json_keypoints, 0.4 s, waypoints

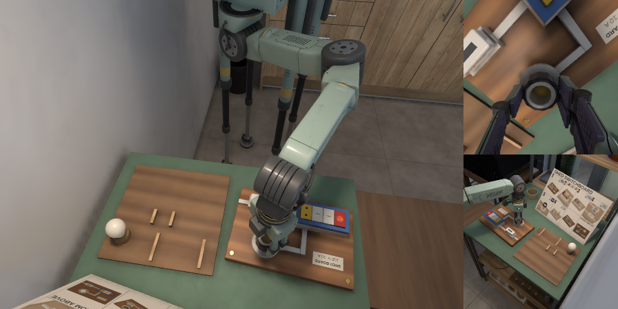R 713 330 850, 0 0 -100, 45 89 0, 48. Base. Camera 947 376 1476, -52 -30 -80, -49 87 -1
{"arm": {"points": [712.4, 329.6, 970.2, 697.2, 299.3, 850.2, 727.9, 359.9, 850.3]}, "base": [0.0, 0.0, 0.000]}

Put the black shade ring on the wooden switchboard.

{"arm": {"points": [712.4, 330.0, 969.6, 691.8, 308.2, 849.5, 733.3, 351.7, 849.6]}, "base": [0.1, -0.1, 0.000]}
